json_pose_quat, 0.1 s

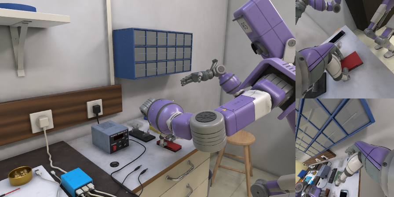R 591 -75 986, -10 95 -29, 99 7 -11, 96, tips 15 -12 123, 21 106 124, 4 106 125, -13 107 122. L 442 319 755, 1 0 -100, -1 100 0, 18, tips 16 -23 105, 17 -69 106, 6 -43 74, -10 -40 66. Camera -75 975 1180, 68 -69 -24, -71 -70 -1
{"right": {"position": [0.591, -0.075, 0.986], "rotation": [0.465, -0.570, -0.564, -0.375], "gripper": 0.096, "thumb": [0.015, -0.012, 0.123], "index": [0.021, 0.106, 0.124], "middle": [0.004, 0.106, 0.125], "ring": [-0.013, 0.107, 0.122]}, "left": {"position": [0.442, 0.319, 0.755], "rotation": [0.003, -0.005, 1.000, -0.001], "gripper": 0.018, "thumb": [0.016, -0.023, 0.105], "index": [0.017, -0.069, 0.106], "middle": [0.006, -0.043, 0.074], "ring": [-0.010, -0.040, 0.066]}}

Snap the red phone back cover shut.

{"right": {"position": [0.592, -0.075, 0.985], "rotation": [0.465, -0.570, -0.564, -0.374]}, "left": {"position": [0.442, 0.319, 0.740], "rotation": [0.000, -0.004, 1.000, 0.000], "gripper": 0.019, "thumb": [0.016, -0.023, 0.106], "index": [0.017, -0.071, 0.108], "ring": [-0.010, -0.041, 0.066]}}
